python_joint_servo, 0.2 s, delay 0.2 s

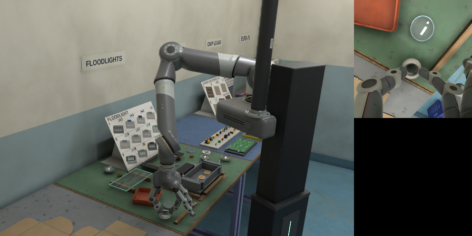R joints -35 78 42 117 90 -49 111, 152 396 49, 0 0 -100, -59 -81 0, 23, tips 0 -24 176, 30 107 170, 0 22 179, -30 107 171. Torso joints 988. Base. Camera -852 1114 830, 76 -57 -31, -59 -81 4
arm.servo_j([-0.605, 1.369, 0.734, 2.037, 1.580, -0.860, 1.930])
arm.gripper.move(0.023)
arm.move_thumb(0.000, -0.024, 0.176)
arm.move_index(0.030, 0.107, 0.170)
arm.move_middle(0.000, 0.022, 0.179)
arm.move_ring(-0.030, 0.107, 0.171)
torso.move(0.988)
base.move(0.000, 0.000, 0.000)

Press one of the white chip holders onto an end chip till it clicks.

arm.servo_j([-0.447, 1.253, 0.746, 2.188, 1.569, -0.841, 1.868])
arm.gripper.move(0.009)
arm.move_thumb(0.000, -0.012, 0.172)
arm.move_index(0.030, 0.099, 0.175)
arm.move_middle(0.000, 0.004, 0.171)
arm.move_ring(-0.030, 0.106, 0.171)
torso.move(0.990)
